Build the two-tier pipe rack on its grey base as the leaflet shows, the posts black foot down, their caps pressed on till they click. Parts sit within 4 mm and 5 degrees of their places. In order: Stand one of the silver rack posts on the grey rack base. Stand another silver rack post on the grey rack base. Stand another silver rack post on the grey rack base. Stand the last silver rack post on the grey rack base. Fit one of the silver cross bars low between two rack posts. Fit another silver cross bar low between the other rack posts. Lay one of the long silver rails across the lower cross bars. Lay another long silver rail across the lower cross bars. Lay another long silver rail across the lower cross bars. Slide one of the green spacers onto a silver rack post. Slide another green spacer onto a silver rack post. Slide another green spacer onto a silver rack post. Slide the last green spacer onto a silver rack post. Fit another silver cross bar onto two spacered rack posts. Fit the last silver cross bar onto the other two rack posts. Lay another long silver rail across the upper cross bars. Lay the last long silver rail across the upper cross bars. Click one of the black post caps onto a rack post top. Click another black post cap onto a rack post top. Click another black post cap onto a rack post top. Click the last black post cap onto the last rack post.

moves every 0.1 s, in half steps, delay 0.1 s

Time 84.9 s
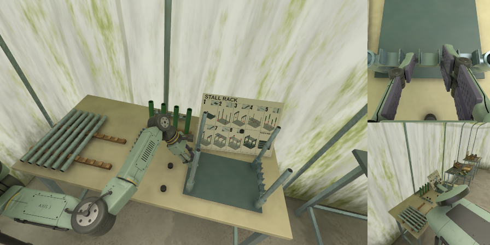C544 R529669362563576487479500402039e452640290

R496494500
R486482503
R469464508500498500491
R453450512499496503500
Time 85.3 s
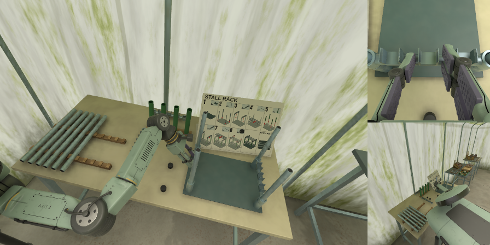C544 R528667362563576487479500402040e452640290

R432450513497488508500
R412456517494476513500
R397466516491468514500e484454474
R394476515489466517500e481450473
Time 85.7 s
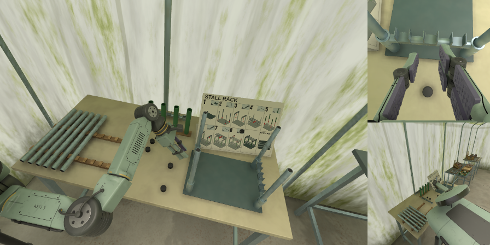C544 R514657365561579491489498401030e450634288

R389482517489464517500e477444475
R389488519490464519500e482460481
R389492517490464519500
R389496519489466517500
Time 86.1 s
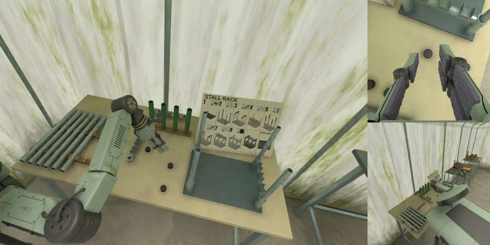C544 R491653369553585500515490402031e446624282

R387500518489466517500
R388502520489464517500e493478505
R389504519489464517500e490468506
R386506521490464519500e495476515
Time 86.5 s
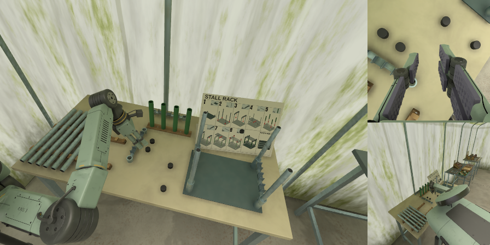C544 R467652372543590505541486410031e445621282

R388510522490464519500e506494526
R390514521489464517500
R390516521489466517500
R391518523489466517500
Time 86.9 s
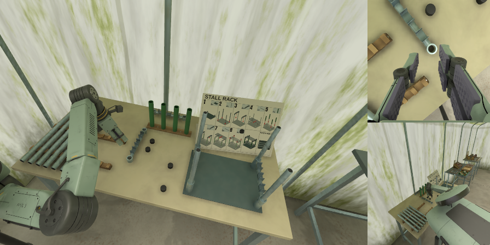C544 R443654377530595508565486425031e445617287

R391522523491464516500
R393526522491464516500
R393532522490464519500
R397536523489464517500
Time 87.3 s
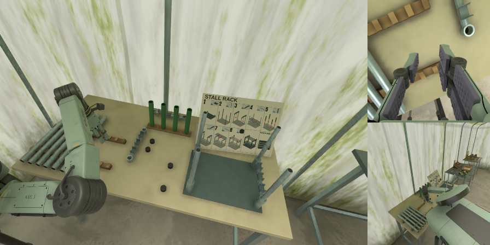C544 R420658381518598507583489445031e448618297

R401542521491464516500
R405546520491466516500e511530577
R420542516493470516500
R440534512495478510500
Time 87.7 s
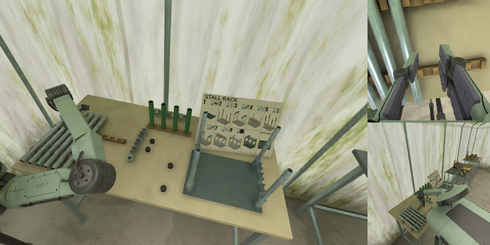C544 R399667385506600503595496468031e450621313

R466522507498488507500
R488508502499496503500
R498502501
hold
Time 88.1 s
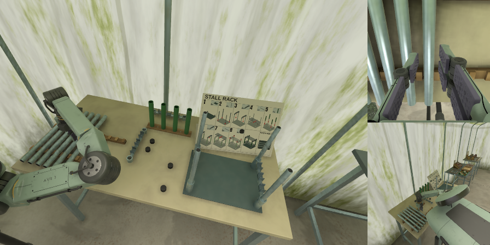C544 R391672387500600500598500479031e450624320

hold
R500512500501500502500
R500524500
R500534500
